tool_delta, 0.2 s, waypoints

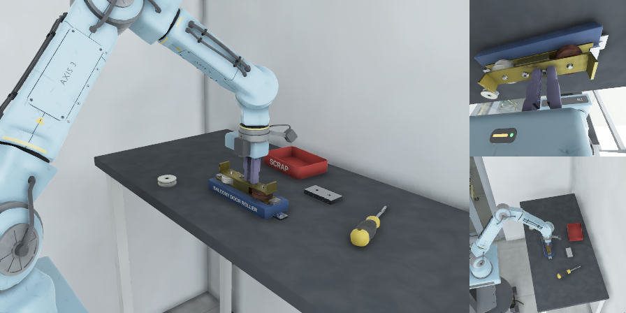R 42 349 856, -1 100 1, 62 1 -78, 10. Base. Camera 412, 0 33 94, 100 -1 0

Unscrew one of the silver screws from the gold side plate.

R501501500500500479497 B500500500
